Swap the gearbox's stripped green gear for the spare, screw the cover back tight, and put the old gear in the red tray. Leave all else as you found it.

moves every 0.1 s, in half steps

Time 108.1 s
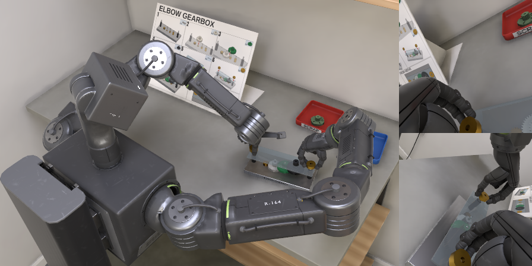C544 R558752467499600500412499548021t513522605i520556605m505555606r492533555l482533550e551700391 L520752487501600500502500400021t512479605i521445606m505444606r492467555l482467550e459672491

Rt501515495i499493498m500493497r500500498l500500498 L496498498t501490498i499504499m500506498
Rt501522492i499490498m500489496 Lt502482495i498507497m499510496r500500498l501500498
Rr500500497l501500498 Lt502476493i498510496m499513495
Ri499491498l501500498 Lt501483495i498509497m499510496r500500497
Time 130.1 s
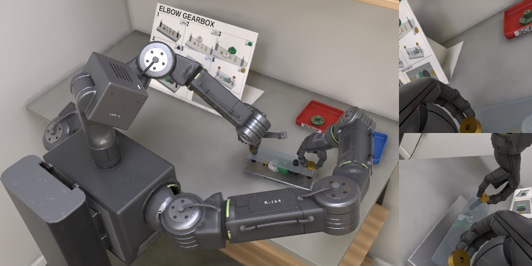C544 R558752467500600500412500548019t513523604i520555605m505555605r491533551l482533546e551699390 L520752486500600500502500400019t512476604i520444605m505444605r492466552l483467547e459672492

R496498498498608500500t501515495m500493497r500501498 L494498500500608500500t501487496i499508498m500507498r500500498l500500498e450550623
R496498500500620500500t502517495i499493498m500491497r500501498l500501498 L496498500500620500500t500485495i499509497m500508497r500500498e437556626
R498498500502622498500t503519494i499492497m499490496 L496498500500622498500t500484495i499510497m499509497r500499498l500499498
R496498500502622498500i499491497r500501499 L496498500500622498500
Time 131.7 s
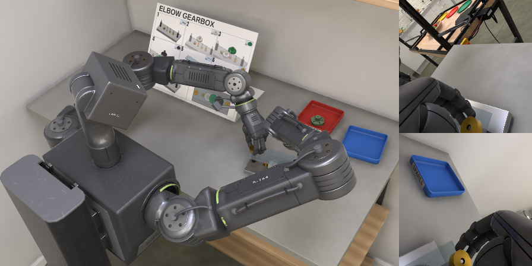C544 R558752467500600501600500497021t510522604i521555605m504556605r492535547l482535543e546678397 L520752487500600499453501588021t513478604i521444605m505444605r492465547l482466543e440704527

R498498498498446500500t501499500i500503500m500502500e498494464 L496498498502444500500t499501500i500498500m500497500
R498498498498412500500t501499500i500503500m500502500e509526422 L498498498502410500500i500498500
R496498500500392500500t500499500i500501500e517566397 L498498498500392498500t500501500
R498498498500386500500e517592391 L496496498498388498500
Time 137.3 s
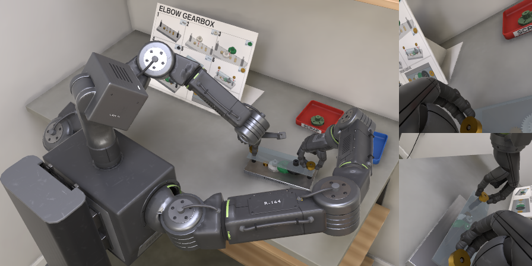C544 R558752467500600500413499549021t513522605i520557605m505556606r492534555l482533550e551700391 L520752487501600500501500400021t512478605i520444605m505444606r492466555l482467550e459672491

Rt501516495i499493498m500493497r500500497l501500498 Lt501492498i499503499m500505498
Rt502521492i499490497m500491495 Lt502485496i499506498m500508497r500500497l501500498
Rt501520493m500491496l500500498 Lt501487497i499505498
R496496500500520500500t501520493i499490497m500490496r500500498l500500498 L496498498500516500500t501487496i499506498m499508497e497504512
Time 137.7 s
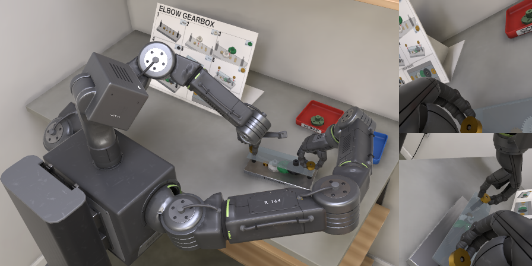C544 R558752467500600500411499546018t513525604i520556605m505555605r492534553l482533548e551700391 L520752487501600500504500400019t513476604i520445605m506444605r492466553l482467548e459672491

R496496500498562500500r500500498 L496498500500546502500r499500498l500500498e483512547
R496496498498602500500r500500498l501500498 L496498500500576500500t501487496i499507498r499500498e468528584
R496496498500624500500r500500498 L496498500500590500500t501486496i499508498m500509497r500500498l500500498e457546607
R496498498502628498500 L496498500500594498500t500484495i499509497m500510496r500500498l501499498e451548603
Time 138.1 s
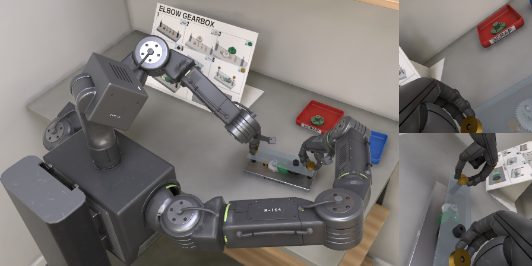C544 R558752467500600499438501578018t512525604i521556605m505555605r492534551l482533546e550698380 L520752486500600500473500404018t514476604i520444605m505445605r491466551l482467547e454676503

R496498500502626498500r500500498l500500498 L498498500500594498500t500482494i499510497r500500498
R496496500502624500500 L498498500500592498500r500500498l500499498
R496496500502620500500e493486482 L498498500500590498500m500510496r500499498
R496496500502620500500 L498498500500590500500t500482494
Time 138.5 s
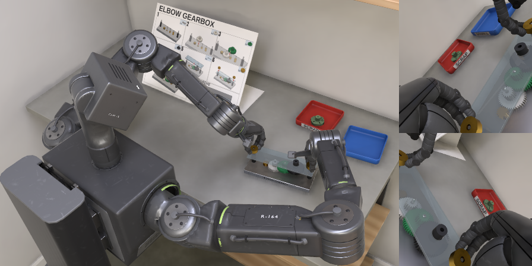C544 R558752466499600498521502598018t511525604i521555605m505555605r492533549l482533544e547694371 L520752487500600500420500440018t513476604i520445605m505445605r492466548l482466544e445680516

R496496500502624498500 L498498500500592500500
R498496502502618496500t503514496i498493499m500492498r500501499l500501499 L498498500500588498500t500487496i499506498m500507497
R498496502502584496500t501504499i500498499m500498499r500501500l500501500 L498498500498562498500t500496499i500502499m500502499
Rt500499500i500501500m500501500r500499500l500500501 Lt501500500i500499500m500499500
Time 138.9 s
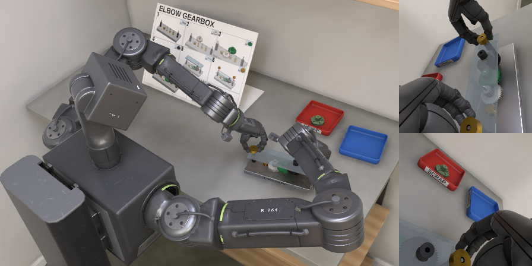C544 R558752466499600500575501566019t511524604i520556605m505555605r492534548l482534544e548692377 L520752487500600501401500484018t513476604i520445605m505445605r492465548l482466544e437683524

R498496500500494498500t500499500i500502500m500501500r500499501l500499501 L498498498498494500500t500501500i500498500m500499500e504496496
R498498498498454500500t501499500i500502500m500502500l500499500 L498498498500466500500t500501500i500498500m500498500e515490487
R498498498498416500500t501499500i500503500m500503500 L496498498500438500500t500502500i500497500m500497500
R498500498498388500500i500501500 L496498500500416500500i500499500
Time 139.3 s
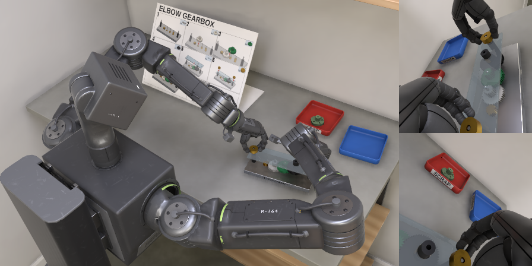C544 R558752467499600500570501572023t511522604i521557605m505558605r492533549l482533544e548693374 L520752486500600500402500479023t513479604i520443605m505443605r492465548l482466544e439682522

R500498498502376500500 L498498500500406500500i500499500e553490451
R502496500504374500500i500499500 L498500500502404500500e558478436
R502496502504372500500t500498500l500500501 L498500500502404500500m500499500r500500502l500500502
R500496502504370502500r500500501 L498498502502402500500t500501500i500499501r500501505l500501503e559494432
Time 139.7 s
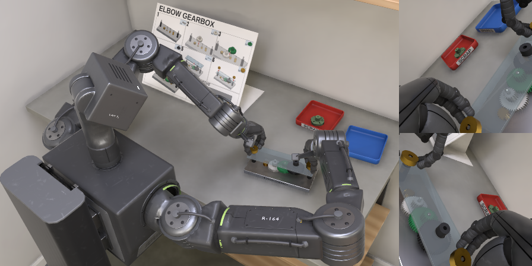C544 R558752466500600498492502600026t512521604i521558605m505560605r492533549l482533544e548697372 L520752486500600499434499424026t513480604i520442605m505441605r492465548l482466544e449679513

R496496502504366502500 L496498500502400500500l500501502e558480416
R494496502504370502500t501503500i499501500m500497500r500501506l501500505 L496498500502402500500t500497500i500502500m501503500r500500506l500501505e553464397
R494496502502388502500t501505500m500495500 L496496498502418500500t500495500i499506500m501505500e543462399
R494498502502414502500t501505500m500495500 L496496498502436500500m500505500r500500502e532474418
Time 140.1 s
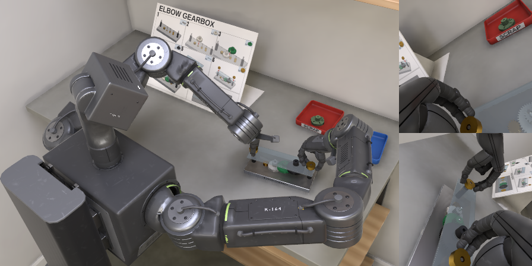C544 R558752466500600500424500565024t512522604i520559605m505557606r492534554l482533549e551700385 L520752486500600500487500401023t513478604i520443605m505443606r492466555l482467549e458674497

R494498502500448502500t501504500m500499500 L496496500500462498500t500501500i500501500
Rt500504499i500499500m500497499 Lt501493499i499504499m500505498l501500499
Rt500511496i500495499m500495497r500500499l500500499 Lt502485495i499507497m500508496r500500498l501500498
Rt501518494i499492498m500491496r500500497l500500498 Lt502479493i499510497m500510496r500500497
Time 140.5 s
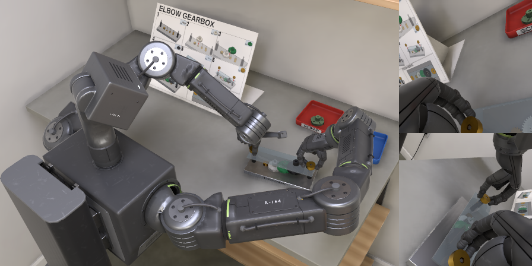C544 R558752467499600500411499546022t513523605i520558605m505556605r492534555l482533550e551700391 L520752487501600500504499400019t513477604i520444605m505444605r492466555l482467549e459672491

Rt501521493i499491498m500490496 Ll501500498
Rl500500498 Li498511497m499511496r500500498l500500498
R496496500i499494499r499500498l501500498 Lr500500498l500500498
Rr499500498 Lr500500498l500500498
Rr500500498l500500498 L498496502
Rt500517494i500496498m499492497r500500498l500500498 Lt502480493m500510496r500500498l500499498
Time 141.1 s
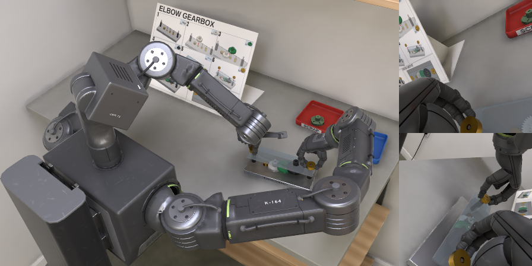C544 R558752467499600500411499546019t513524604i519556605m506556605r492534550l482533545e551700391 L520752487501600500504500400018t513476604i520445605m504445605r492467551l482467546e459672491

Rt499514496i500497499m499493498r500500498
Rt499515495r500501498l500501498
Rt500517495i499495499m500492497 Lr500499498l500499499
Rt500519493i499494498m500491496r500501499
R496498500500524500500t500520493i499493498m500490496r500501499l500501499 L496498500500518500500
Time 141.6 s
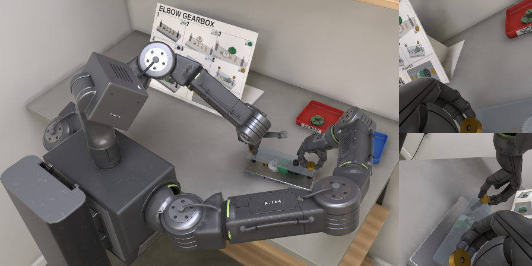C544 R558752467499600500411499546019t513524604i520556604m505556605r492535548l482534543e551700391 L520752487501600500504500400018t513476604i520445605m504445605r492466548l482466544e459672491

R496498500500566500500 L496498500502552502500e481512549
R494498500498602498500t500516495i499495499m500492497 L496498500502580500500t501480493r499499499l500499499e466530588
R496498500500620498500t501513496i499497500m501493498r499501499 L496498500500594500500e455548609
R496496502502624500500t502515495i499496499m500492497 L498496502498596498500e447548605
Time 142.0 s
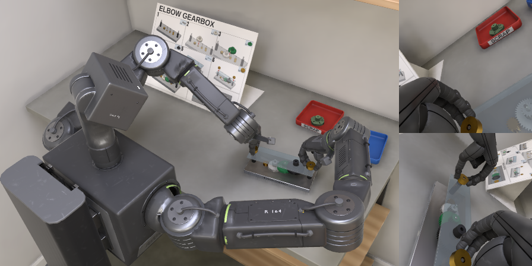C544 R558752466501600499447502585019t511525604i520556605m505556605r492536547l482535543e550699379 L520752487500600500464500407018t513476604i520445605m504445605r492465547l482465543e454676504

R496498500502624500500t503517495i499494499m500491497 L498496502500596498500
R494498500502622502500t503519493i499493498m500490496 L498498502500596498500
R494498502502620500500t503520493i499492498m500489496 L498498500500596500500
R496496504504604500500 L496496502500582500500
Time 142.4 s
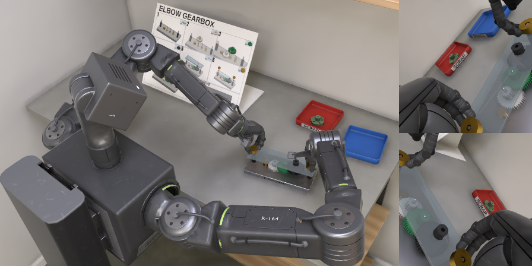C544 R558752466499600499520501598018t510525604i520556605m505556605r491536547l482535543e547695371 L520752487500600500417500444018t513476604i520445605m504446605r491465547l482464543e444680517

R498496504504566498500 L496496502500552498500
R498496502502530498500
hold
Rt506521493
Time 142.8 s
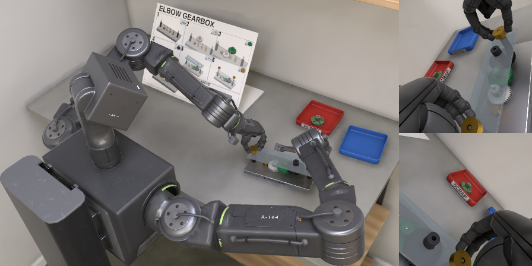C544 R558752467500600501547499588018t510524604i520555605m505556605r491536547l482535543e547694371 L520752487501600501407501464018t514476604i520445605m504446605r491465547l482464543e440681521

L498496500t498480493m501508497r500499500
R498496500498506500500 L498496500500504500500
R498496502498520500500 L498496500500514500500
R498496502498532500500 L498498500500524500500
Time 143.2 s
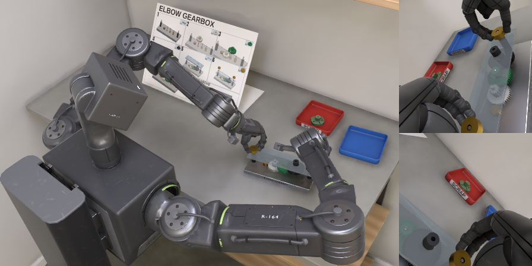C544 R558752467500600501549499587018t510524604i520555605m505555605r491536547l482535543e547694372 L520752487500600500406500465018t513476604i520445605m505445606r491464547l482464543e440682522

R498496502500540500500 L498498500500530500500
R498496502500542500500 L498496500500532500500
R498496502500544500500 L498496500498532500500e487502509
R498498500498544500500t507521493 L498496500498532500500
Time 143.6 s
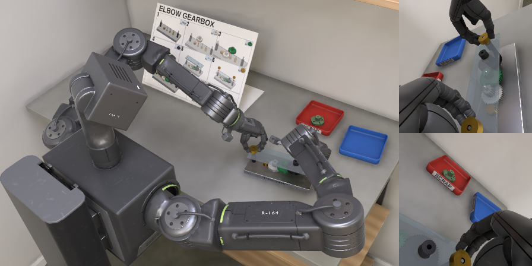C544 R558752467500600501571500571018t510524604i520555605m505555605r491536547l482535543e548693375 L520752487500600500401500485018t513476604i520445605m505445606r491464547l482464543e438683524

R498498500498544500500 L498496500500532498500
R498496500498544500500 L496498500500532498500
R498496500498544500500 L496498500500532498500
R498496502498538500500 L498498500500528500500
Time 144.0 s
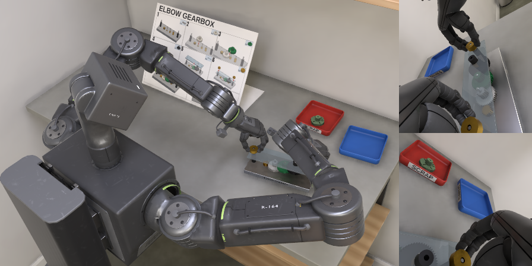C544 R558752467499600501587500549018t510525604i520555605m506556605r491536547l482535543e549692381 L520752487501600500400501505018t514477604i519445605m506445606r491464547l482464543e435683525

R498496500498524500500
L498496500500508500500
Rt508521493
Lt496480493
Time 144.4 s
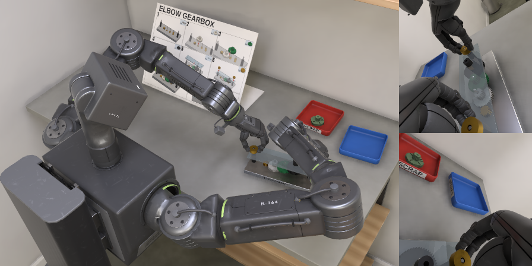C544 R558752467499600500591501540018t510525604i520555605m506556606r491536547l482535543e549692383 L520752487500600500401500512018t515477604i519445605m506446606r491464547l482464543e435684526

hold
hold
R498498500t507518494m499490496 Lt496482494i500508497m499507497
R498498500500500500500t503508498i499497499m500496499 L496498500500498500500t498493498i500504499m500503499
R498498500500498500500t500499500i500501500m500501500 Lt500501500i499500500m500499500
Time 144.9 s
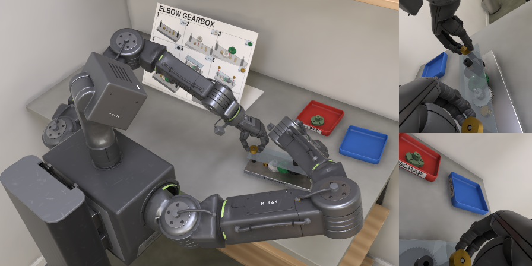C544 R558752467499600500591501541019t511524604i520555605m505556606r491536547l482535543e549692383 L520752487500600500401500512019t515477604i520445605m505445606r491464547l482464543e435684526

Rt500499500 L496498500500498500500t500501500i499499500
R498498500t500499500i500502500m500502500 L496498498500498500500t500502500i500498500m500498500
Rt501499500i500502500m500502500 Lt499502500i500498500m500498500
Rt501498500i500503500m500503500 Lt499503500i500497500m500497500
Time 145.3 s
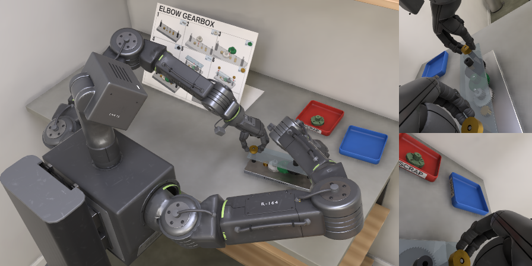C544 R558752467499600500591501541024t510522605i520557605m506558606r491536547l482535543e549692383 L520752487500600500401500510024t515479605i519443606m505443606r491464547l482464543e435684526

Rt501497500i500502500
Rt500498500i500499500 Lt499501500m500498500r500502502l500502502
Rt501499500i500499500r500499504l500499503 Lt499500500r500502505l501503503
Ri500500501r500499503 Lt499500500r500500504l500501503
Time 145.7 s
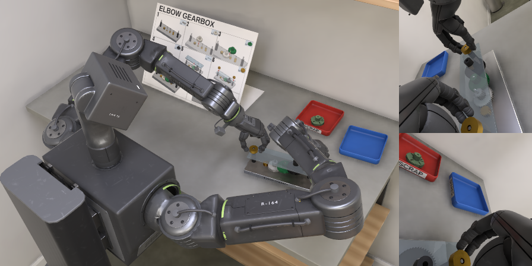C544 R558752467499600500591501541027t511519604i520558605m506560606r491535549l482534544e549692383 L520752487500600500401500510028t514481605i519440606m505440606r492466550l482467545e435684526

Ri500501500r500498506l501499505 Lt499500500r500500503l500500502
Rr500500503l501499502 L498500500i501500500l500500501
Rr500501503l500500501 Lr500500502l500500501
Rr500500502l500500501 Lr500500502l500500501
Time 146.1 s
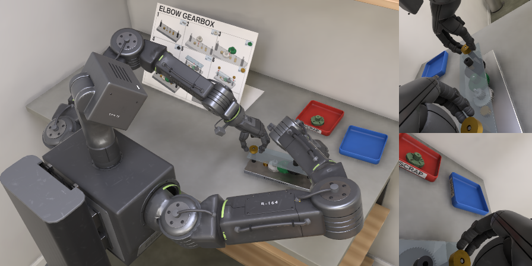C544 R558752467499600500591501541028t512519604i520559605m506560606r491535553l482533547e549692383 L520752487500600500401500510028t513482605i520440606m505440606r492466553l482467547e435684526

Rm500499499r500500502 Ll500500501
Lr500500502l500500501
Rr500499501l500500501 Ll500500501
R498490500l500500501 L496490500l501500501
R498474500 L496476498r500501501l501500501e496484496
R498458502500498498500l501500501 L492460497l500500501e490476495
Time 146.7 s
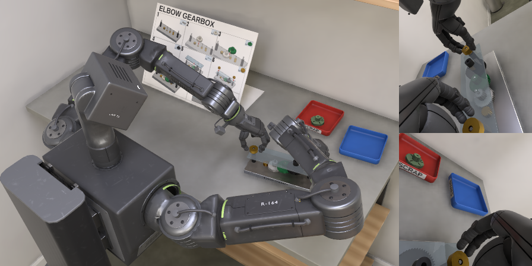C544 R558751467499600500591501541027t512519604i520559605m506559605r491534555l481533549e549691383 L520751487500600500401500510028t513482605i520440606m505440606r492466555l482467548e435683526

R498448502e494474498 L486450495500498500500l500500501e486470495
R500452504500490500500t501494500i500506500m500506500e492472493 L484454495500490500500t499505500i500495500m500495500
R500464504500480500500t501489500i500512500m500512500 L484466495500478500500t499510500i500489500m500490500
R502476504500468500500t500485500i500515500m500515500 L484476495500468500500t500515500i500485500m500485500
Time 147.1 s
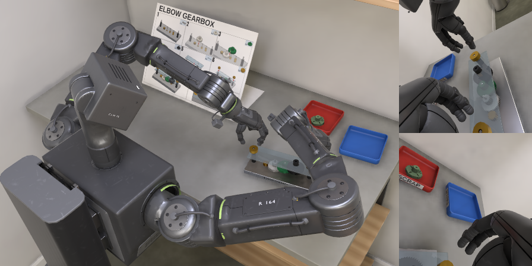C544 R558743467500600500589500545033t512517605i520562605m506562605r491534555l482533550e548687381 L518744486500600500400500506034t513484605i520438606m505437606r492467556l482467549e432677525

R502480502500462498500 L484478493500462500500
R502480502500460498500 L481478491500460500500m500494499
R502478504500460500500 L477478490500460500500
R502476504500460500500 L474476492500460500500
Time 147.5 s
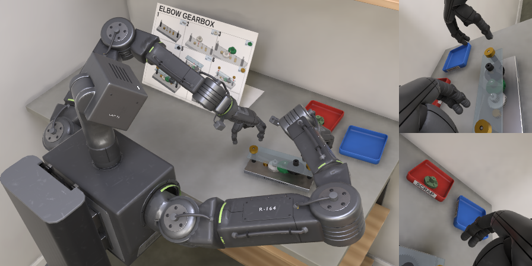C544 R559739468500600500575500567059t512504605i520575605m506575605r491534555l482533550e547688377 L515739485500600500402500480060t513497605i520424606m505425605r492467556l482467549e432672522

R502476506502460500500 L472476492500460500500e504466476
R502476506502458500500 L474476492500460500500
R504474506502458500500 L475478490500460500500
R504474504500460500500 L475476490500458500500
